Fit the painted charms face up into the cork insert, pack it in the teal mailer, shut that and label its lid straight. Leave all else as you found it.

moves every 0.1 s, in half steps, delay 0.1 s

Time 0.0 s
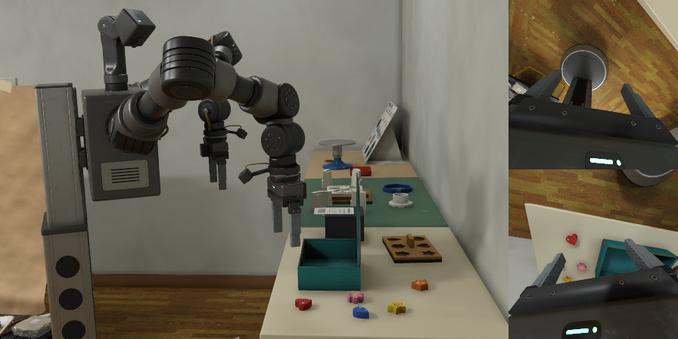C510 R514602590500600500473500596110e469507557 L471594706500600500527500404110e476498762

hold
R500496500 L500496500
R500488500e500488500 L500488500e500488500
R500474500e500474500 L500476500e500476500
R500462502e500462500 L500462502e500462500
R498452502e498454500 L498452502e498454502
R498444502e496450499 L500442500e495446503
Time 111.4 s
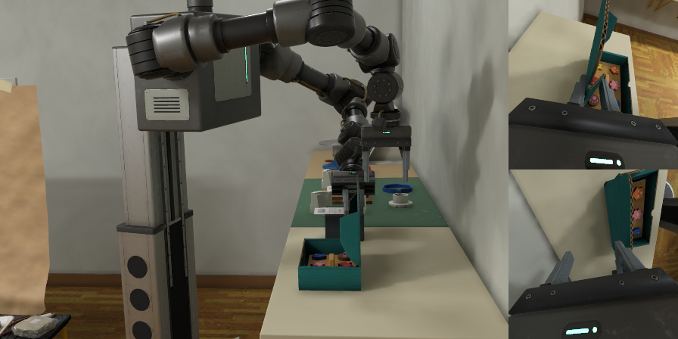C510 R573578619500600500401500514077e538484575 L559601638489554416401501514015e576539754

R457502505 L502502500500500490485
R456504507 L498502502498500486500
R454508506e496500487 L492500501498498479500
R446516507e497504491 L487502502496498475500
R438524507500500502500 L484504501495498471500
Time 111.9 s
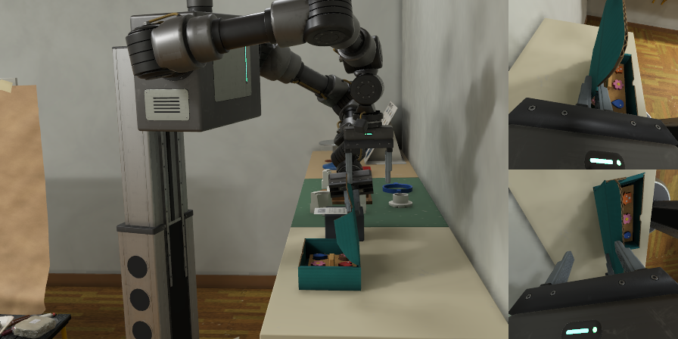C510 R563579620501600500401501513076e536484571 L558602638496554416402515514008e574542755

R432534508 L484504501495498469500e479530506
R434546509 L482506501493496468500e472536507
R438556507 L482506501494496466500
R444562507 L480508501494498466500
R452564506 L478510500494498466500
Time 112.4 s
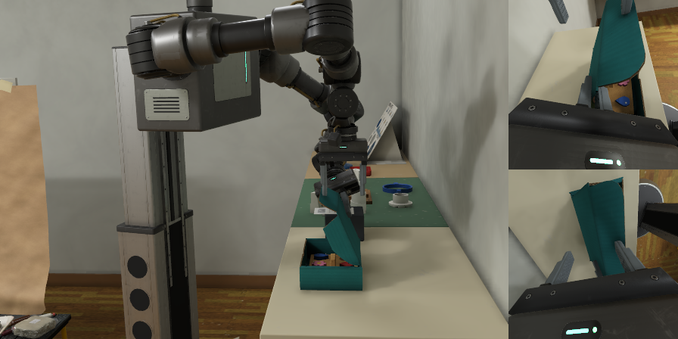C510 R548588622500600500401500513077e537491570 L553604639511549414410543513008e567551757

R457564505 L478510500492498466500
R463564504 L478512500494498466500
R471564503 L482510501493498468500
R484566501 L486508502494498477500
R500564498
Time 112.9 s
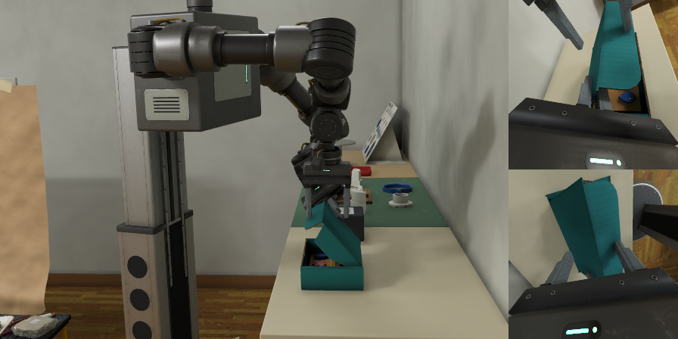C510 R540602623499600500401499513077e537503571 L548607640524542412426566511008e556563757

R511556496
R515540496
R510524500e501512506
R506510501 L496500501498502500500
hold
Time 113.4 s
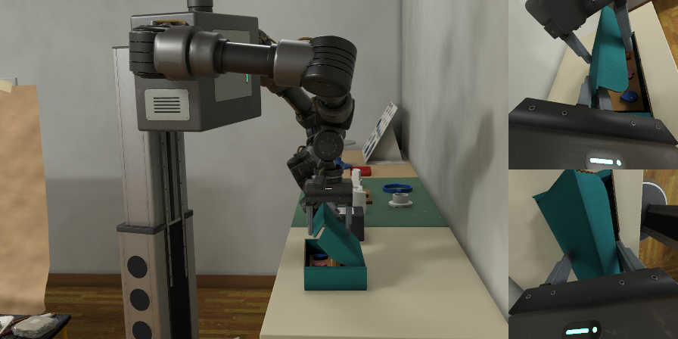C510 R542610623500600500401500513078e537509572 L548607640525540412426567509008e555564758

hold
hold
L498500500500502500540
L498500500500502500540
L498500500500502500540
L500500500500500500534
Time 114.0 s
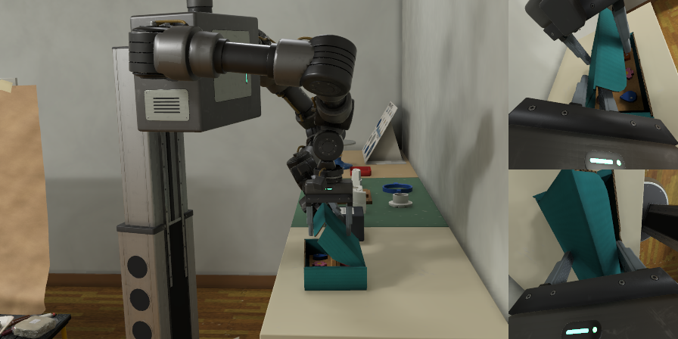C510 R542610623500600500401500513078e537509572 L548607640525540412426567510035e555563758

hold
hold
L496502499
L479502504500502500500
L461504514
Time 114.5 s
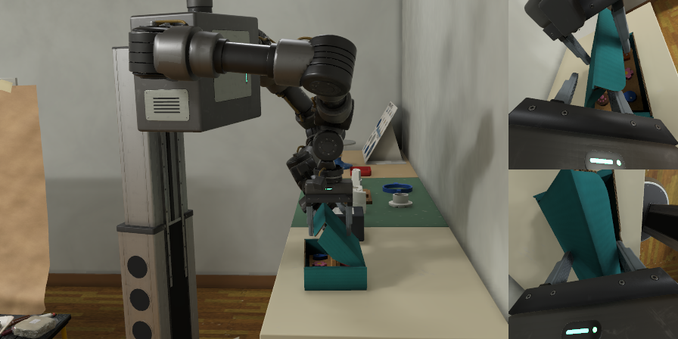C510 R542610623500600500401500513078e537509572 L547607640524540412426567510054e555564758

L461498536
L474494558e484480548
L488488571
L494488568
R500506498500502500500 L497492554
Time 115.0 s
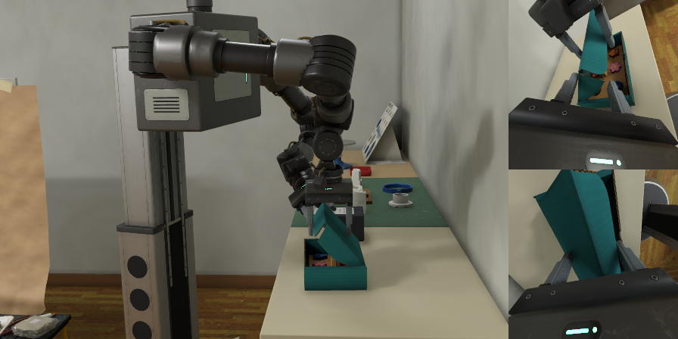C510 R542610623500600500401500513078e537509572 L541605652524540412426567510054e550560768

R498508498500502498500 L497494538
R496512499501502496500 L497496520
R494516499501502494500
R490520498499502492500
R488524500499500492500
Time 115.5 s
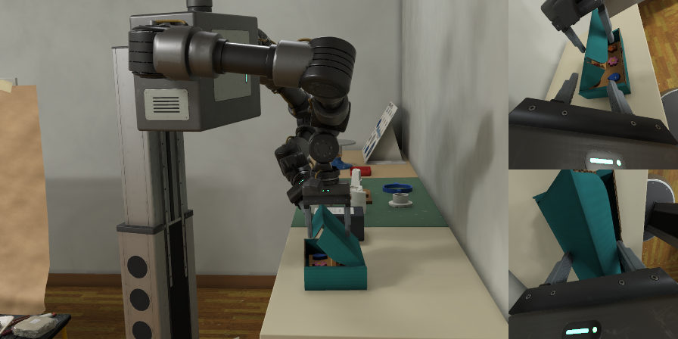C510 R541612623506600499401506514079e537510572 L540604658524540412426567510054e549557773

R486526500497500491500
R486530500499502492500
R487530502501502494500
R488530500501502496500
R490528500
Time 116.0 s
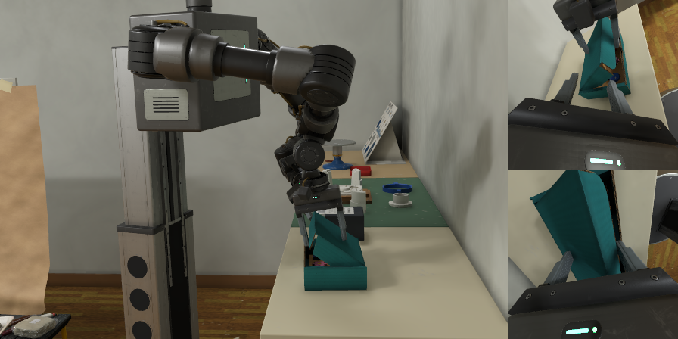C510 R539615623518598497403519514080e537515574 L540604658524540412426567510054e549557773

R492526501
R496520499
R498514500
hold
hold
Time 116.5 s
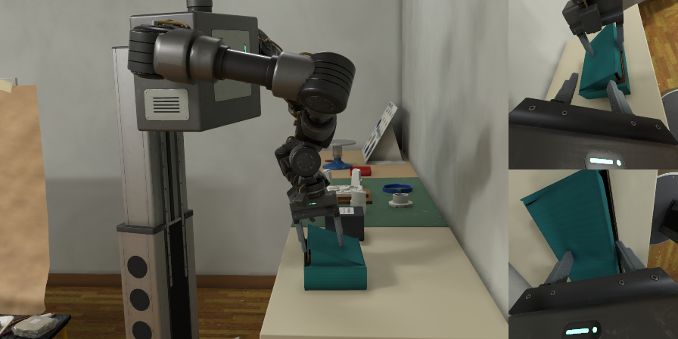C510 R538618624517598497403518514078e536517574 L541604658524540412426567510054e549557773

hold
hold
hold
R492508501501500504517
R482512501503498507500
R482516501
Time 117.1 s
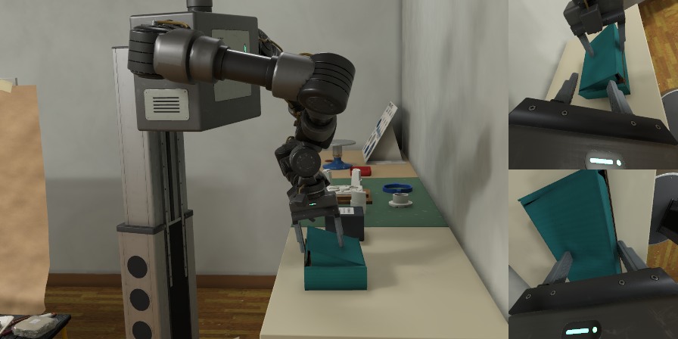C510 R536619624516599498402516513095e536518574 L541604658524540412426567510054e549557773

R490516500501500504500
R494516501
R496514499
R496514499 L500500500
R496514499
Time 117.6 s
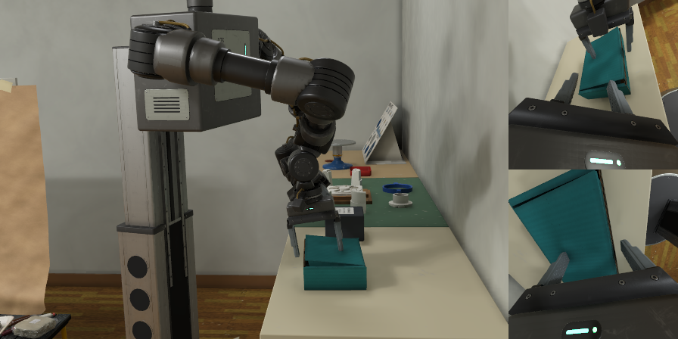C510 R535622624515599498402515513096e536521574 L541604658524540412426567510054e549557773

R496512499
R496510499
hold
R496506499
hold
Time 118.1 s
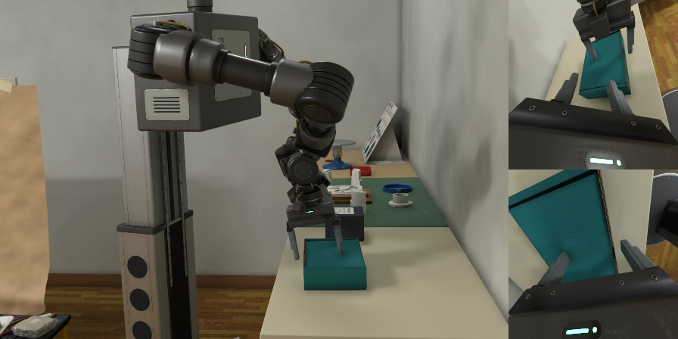C510 R535623624515599498402515513096e535522574 L541604658524540412426567510054e549557773

hold
R498480498e506478501 L494498525507488493474
R501454494501500506500e509454495 L488494555517474487500
R509428481500500510500 L478492590528460478500
R514424466502500514500 L475490611537450476500
R517432458502500514500 L474492615539448476500
